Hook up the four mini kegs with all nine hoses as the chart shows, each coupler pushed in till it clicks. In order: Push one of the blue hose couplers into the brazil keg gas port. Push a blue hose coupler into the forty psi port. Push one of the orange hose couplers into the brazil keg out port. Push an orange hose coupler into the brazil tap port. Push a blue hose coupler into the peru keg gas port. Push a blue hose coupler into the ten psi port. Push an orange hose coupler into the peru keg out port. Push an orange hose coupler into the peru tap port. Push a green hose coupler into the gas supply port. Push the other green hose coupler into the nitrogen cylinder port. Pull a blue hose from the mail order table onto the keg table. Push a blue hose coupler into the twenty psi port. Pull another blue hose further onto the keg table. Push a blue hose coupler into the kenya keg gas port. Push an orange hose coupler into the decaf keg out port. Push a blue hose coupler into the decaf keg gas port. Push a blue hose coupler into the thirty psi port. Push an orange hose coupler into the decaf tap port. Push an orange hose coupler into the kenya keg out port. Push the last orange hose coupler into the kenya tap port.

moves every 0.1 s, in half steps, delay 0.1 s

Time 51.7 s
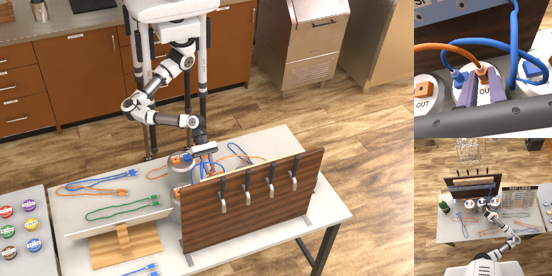C545 R508870562529558424407499464017e414855651

R499498466
R499498487
hold
R500498500
hold
hold
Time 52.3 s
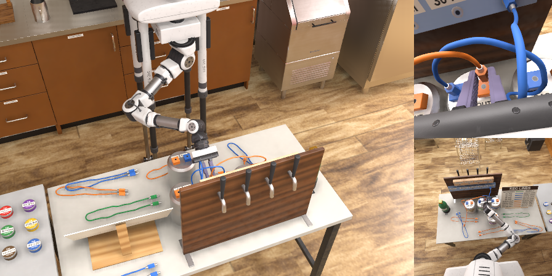C545 R508869558529558424407499464017e416854649

hold
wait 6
R503504505503502497500
R506506510
R507506510503500497500
R506504508
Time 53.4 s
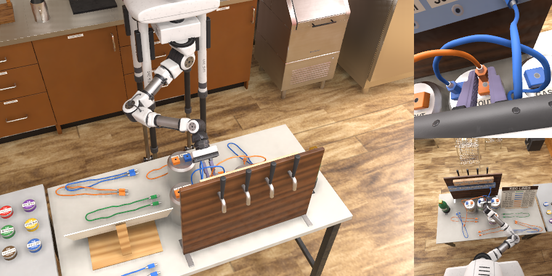C545 R509870559530559425407501464017e416855650

R503508505
R501512502e497502503
R500512500e497502503
R500510500e498502501
R500510500
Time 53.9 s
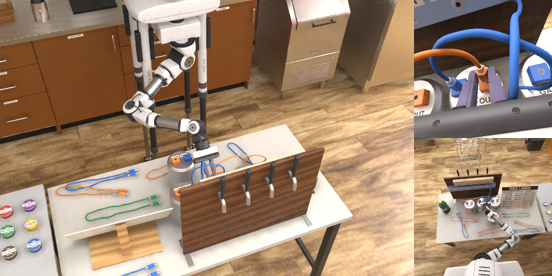C545 R509872560530559425407502464017e416855650

R500510500
R500510500
R500512500
hold
hold
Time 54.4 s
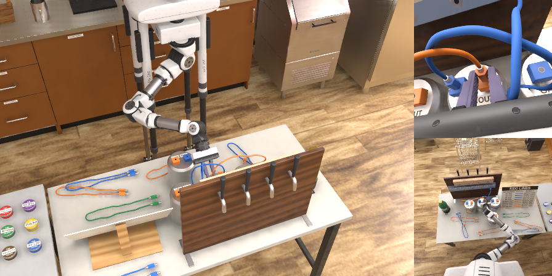C545 R509874560530558424407502464017e416856651

hold
R502512499504500501500
R503518497506500502500
R503524497
R503524497
R504530495504500501500
R504534495506500502500
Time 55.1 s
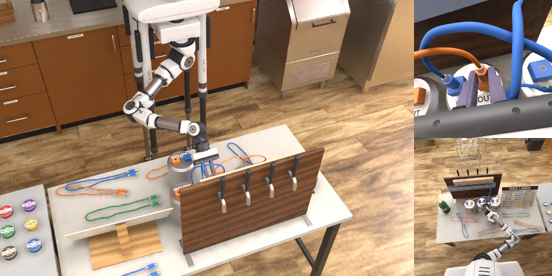C545 R509875560530559425407502464017e416857651

R504532495508500502500
hold
hold
hold
R503518497504500499500
R501512498502500499500
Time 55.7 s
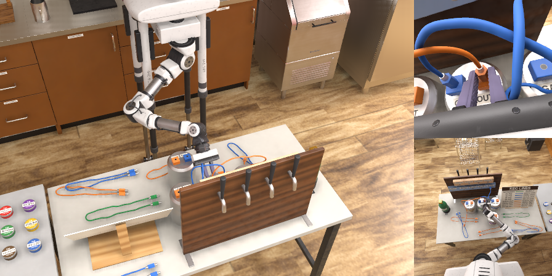C545 R509876560530559425407502464017e416858651

R501506498501500498500
R500502500
R502500501500500500500
hold
hold
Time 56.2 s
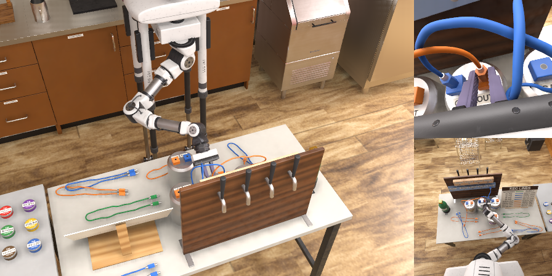C545 R509876560530558425407502464017e416858651

hold
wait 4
R502500501501498498518
hold
hold
R502500501500500500500
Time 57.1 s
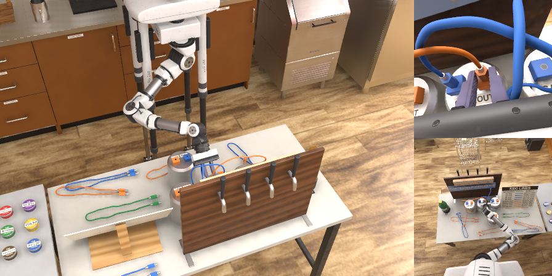C545 R509876560531558425407502464027e416858651

hold
hold
R498502499
hold
hold
hold
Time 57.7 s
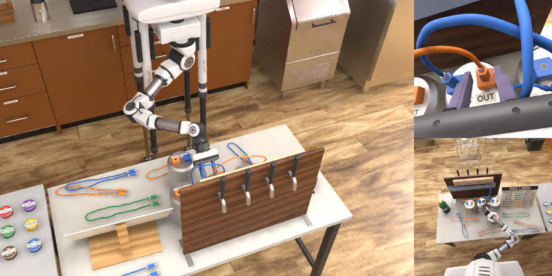C545 R509876560530558425407502464035e416858651

R491474526
R479444554
R470414571e456462523
R471398573e455448519
R478388573499496502500e461436512
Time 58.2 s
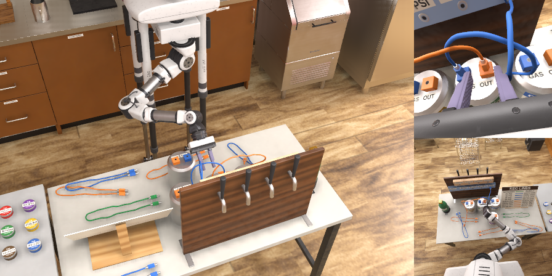C545 R504861573531558425407502464035e408851655

R491386570499488504500
R523398567495468511500
R557418566489450518500
R580446557484438520500
R587470551481436522500
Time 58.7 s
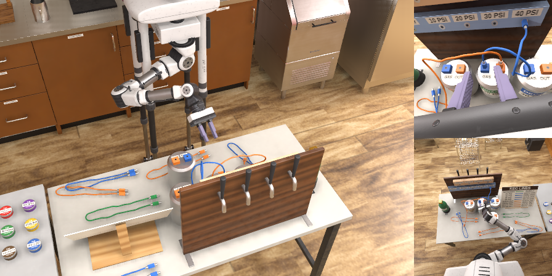C545 R512838590547557433423488437035e404836655

R590490556481436524500
R591508569482436526500
R589526585488436528500
R586540594492436529500
R581552604496436530500
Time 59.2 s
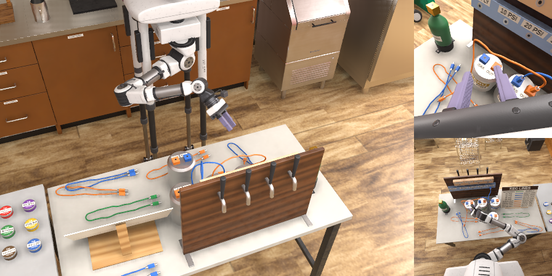C545 R535841609564564458475466409035e411828646

R576560606500436531500
R568572600502436530500
R557580586502436530500
R544590566501436527500
R534598549501436527500
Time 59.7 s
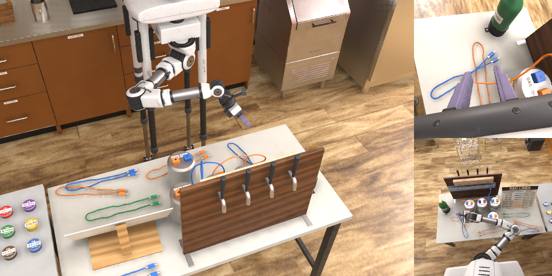C545 R551860633559581495537467413035e428826635

R522606527503434528500
R510612509503434528500
R499616489503434528500
R490620476505434526500
R486620469510436525500
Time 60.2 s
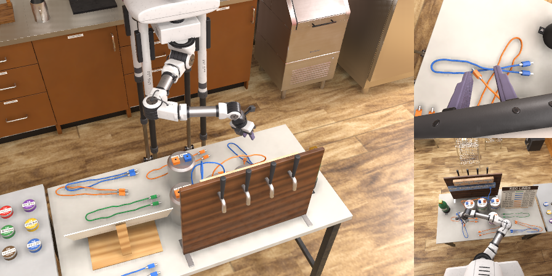C545 R553890634531592525585485450035e446834628

R484614469513438522500
R487594473512448516500
R489570480510462509500
R494538490505478505500
R499514496
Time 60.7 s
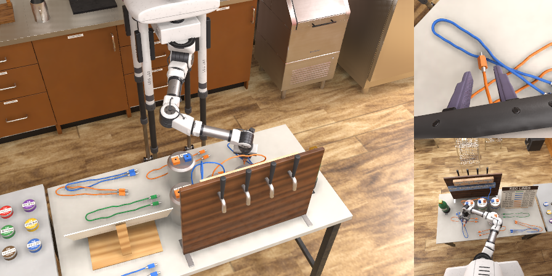C545 R551911628506591542599500487035e461842626

hold
hold
R502510509485502502500
R501522517470502504500
R504530524463502504500e499486498
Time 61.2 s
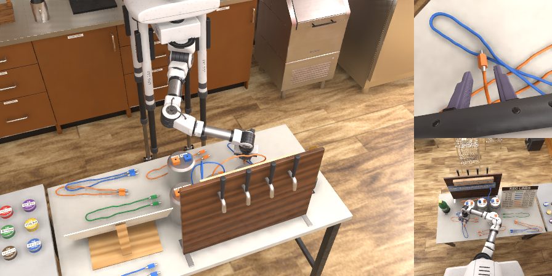C545 R551914630504595532599500487035e462840626

R502534521468504504500
R503540518479502502500
R501540511489500501500
R500528506
hold
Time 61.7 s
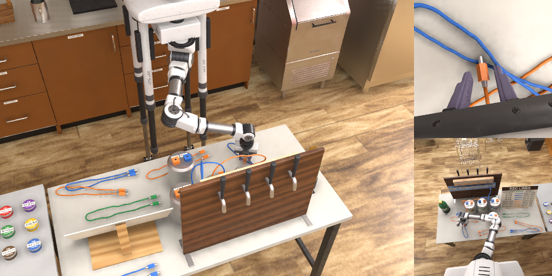C545 R551923634502599516599500486035e463841626

hold
R500500500
hold
hold
R500500500500500500465
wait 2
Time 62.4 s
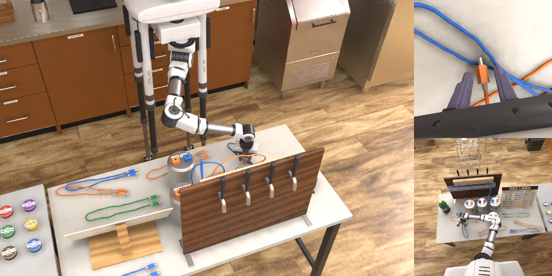C545 R551923634502599516599500486035e463841626

hold
hold
hold
hold
hold
R502460499498502499500
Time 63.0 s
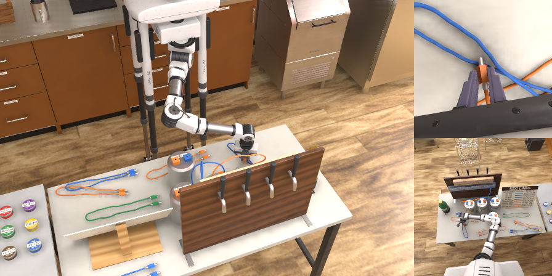C545 R551923634502599516599500486016e463841626

R506420493497506497500
R520390479491516493500
R534382462488526492500
R544380452484534489500
R548382447483538485500
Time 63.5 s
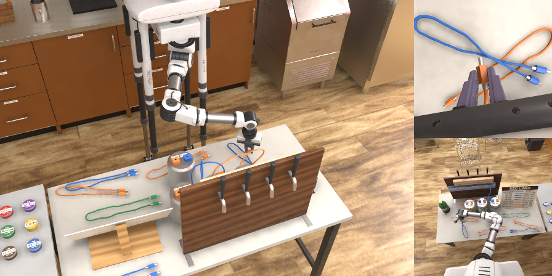C545 R556900628508599508596494472016e462830625

R550382447482538483500
R549380445482538483500e510448501
R547382443484538481500
R542382439487540478500
R533382434490544476500
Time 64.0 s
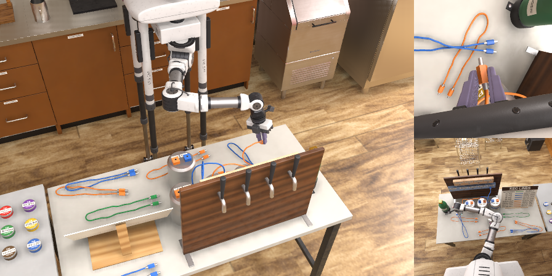C545 R570866612525596486576472441016e465813625

R522384427492546475500
R508390419497550474500
R494396411502552471500
R477406404506554471500
R461416400510556472500
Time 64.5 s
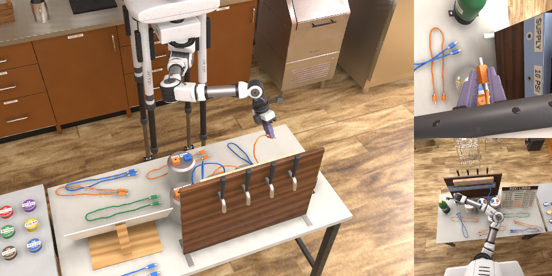C545 R571838591537589472534459415016e462804626

R447426398514556473500
R437438399516554473500
R426450399517552476500
R420458401521552477500
R413466403521554477500
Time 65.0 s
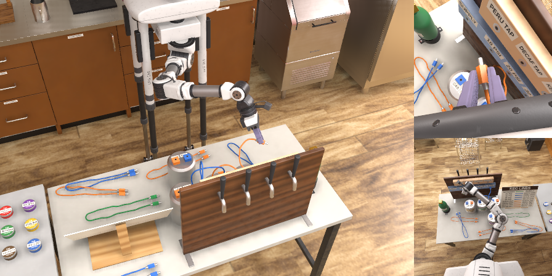C545 R556823567541585466486469406016e457802628

R408472406519556476500
R400482412519560476500
R393494422517562478500
R384516441510564480500e436518513
R381538465502564484500
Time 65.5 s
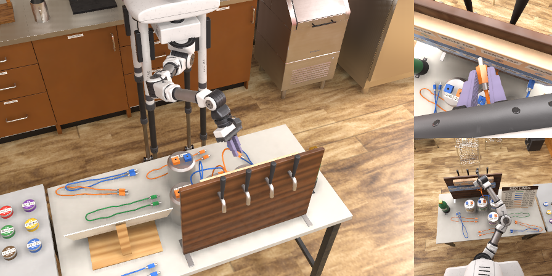C545 R527819544538582457430494428017e446803630

R387554487496558486500
R401560499493550490500
R429556493494538492500
R459548476495526495500
R490538462499514498500
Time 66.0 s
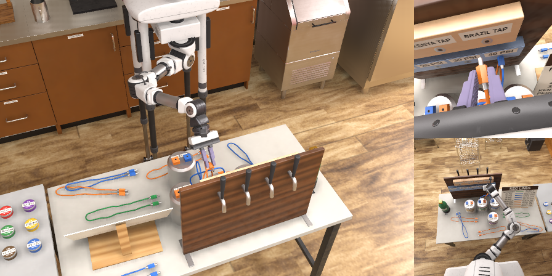C545 R505833540525576440408500462017e428809636

R508526457
R512512472
R505504489498500499500
hold
hold
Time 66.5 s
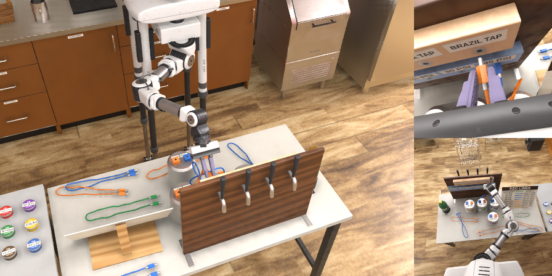C545 R506837534524576439407500464017e432811634

hold
R501498496502500501500
R502496494
R503498490502500501500
R503500488
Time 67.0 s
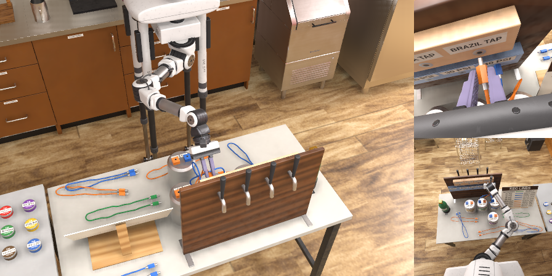C545 R507836533523576440407500464017e433811633

R505500489
R505500491
R504500493
R502500492
R502500492
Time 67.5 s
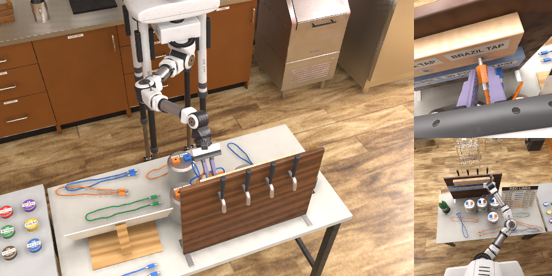C545 R507836530523576440407500464017e436811632

R504500493
hold
hold
hold
R505502491498500499500
R506504485496500499500
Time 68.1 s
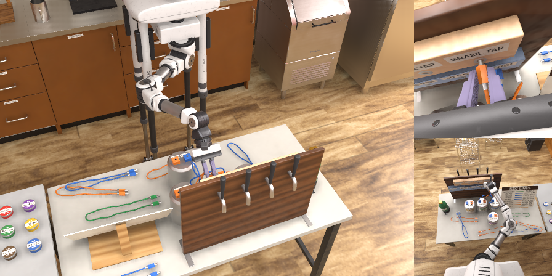C545 R508836529523577440407500464017e437811631

R509504482494500498500
R510504480
R511504476
R511506474496500499500
R510506480494500498500
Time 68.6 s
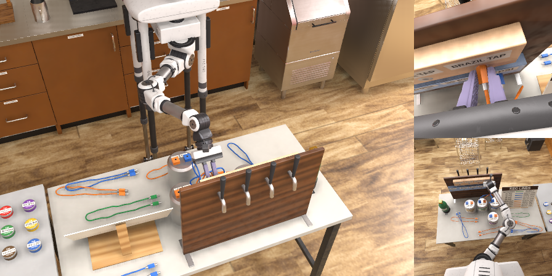C545 R509836527523576439407500464016e439811630

hold
hold
R507506481
R506504487497500497500
R504502493499500498500
R502500499500500500500
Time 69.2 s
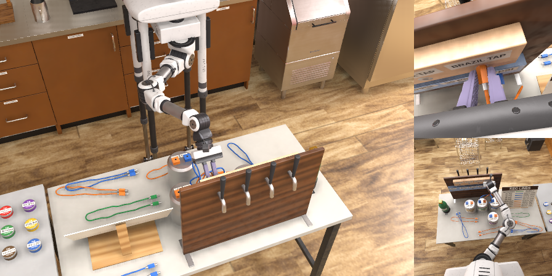C545 R509836527523576439407500464016e439811631

R501500502502500501500
hold
hold
R501500502502500501520
hold
hold
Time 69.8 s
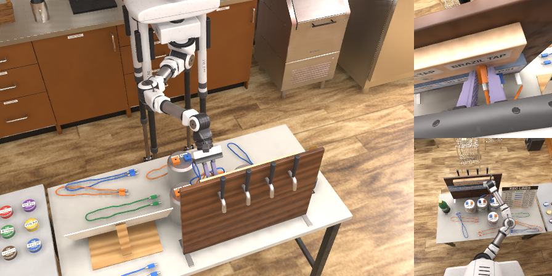C545 R509836527523577440407500464016e439811631

hold
hold
hold
hold
hold
hold
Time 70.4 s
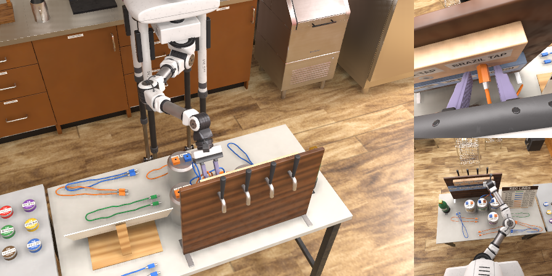C545 R509836528523577440407500464036e439811631

R492466521
R486434544498496501500
R498418566495480509500
R524428579495462517500
R550442595497448524500
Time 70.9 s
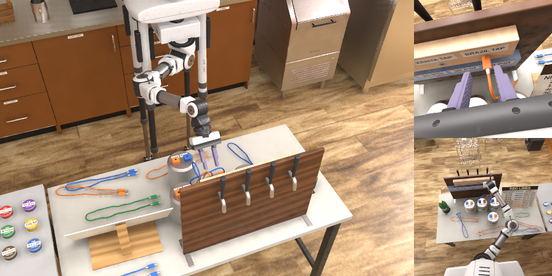C545 R508824538525576440410495456036e434805634

R566452608498440529500
R571456617501436527500
R571460617501434527500
R576472616497434526500
R582484614491434525500
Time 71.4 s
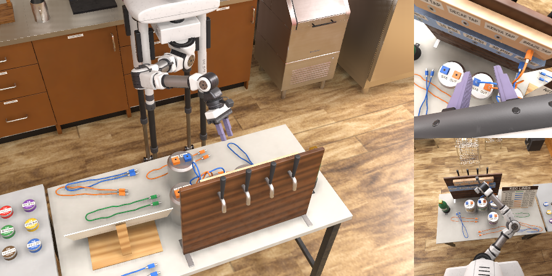C545 R527811569535583457454475415036e434795637

R588502608485434525500
R591520600480434526500e533502484
R591540590476438527500
R592556580472442525500
R592570571468444526500
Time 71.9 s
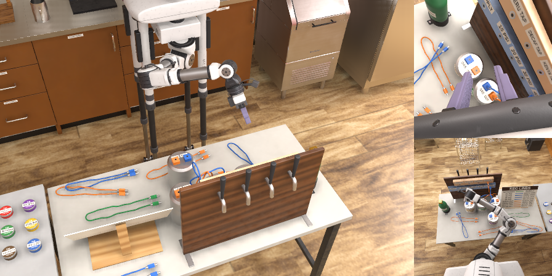C545 R550818593538584461514454412036e443794633

R591578563465448528500
R586588555465450528500
R580596547465450530500
R570604540466448532500
R561608534466448534500
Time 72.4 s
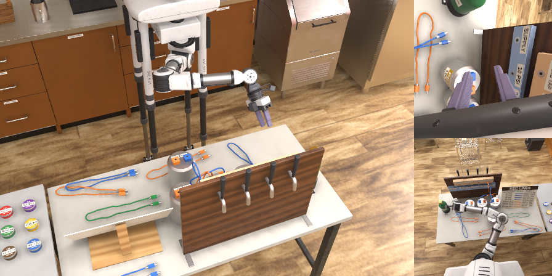C545 R571842607536581453562442448036e460795629

R550614522466448534500
R537618515468446535500
R524624505469446535500
R512628495469446535500
R502632486469448535500
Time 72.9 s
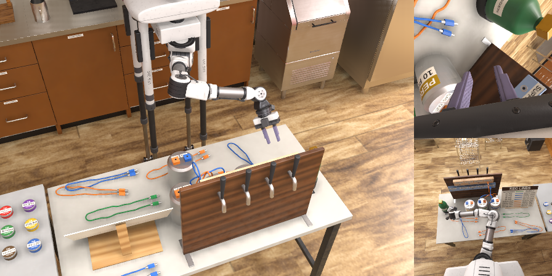C545 R580873610535577447591459502036e474802627

R495632482471448536500
R491630481473448536500
R491624479474452534500
R492606483478460527500
R493580488484468520500
